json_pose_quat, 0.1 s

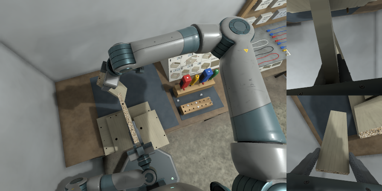R 597 44 1225, 31 33 -89, -87 47 -12, 84. L 396 3 1049, 100 5 2, -5 100 -1, 18. Base. Camera 264 -18 1810, 33 -11 -94, -32 -95 0
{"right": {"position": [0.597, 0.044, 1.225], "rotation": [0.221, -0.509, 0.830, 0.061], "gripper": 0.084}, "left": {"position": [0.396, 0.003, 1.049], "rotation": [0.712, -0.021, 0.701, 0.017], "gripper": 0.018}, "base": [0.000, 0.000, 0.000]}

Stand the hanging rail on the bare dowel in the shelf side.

{"right": {"position": [0.579, 0.079, 1.247], "rotation": [0.226, -0.358, 0.905, 0.035], "gripper": 0.074}, "left": {"position": [0.396, 0.003, 1.050], "rotation": [0.714, -0.021, 0.700, 0.017], "gripper": 0.000}}
